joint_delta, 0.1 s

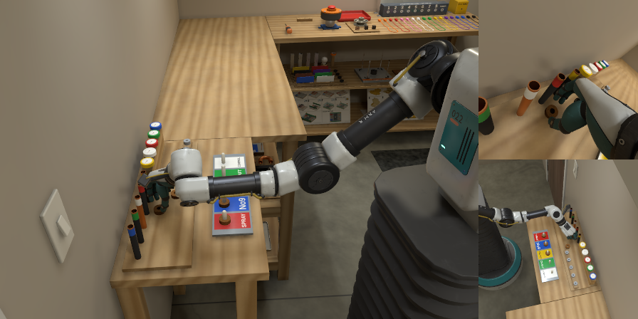R joints 41 4 49 -33 -65 71, 643 -364 45, 16 -2 -99, 45 -89 9, 37, tips 15 21 125, 24 73 126, 7 72 125, -10 41 65, -22 39 59. Torso joints 409. Base. Camera 544 519 784, -12 -81 -57, -99 17 -3

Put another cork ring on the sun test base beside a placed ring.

R500500472492523517494t500506500i500494500m500495500r500500500l500500499 B500500500
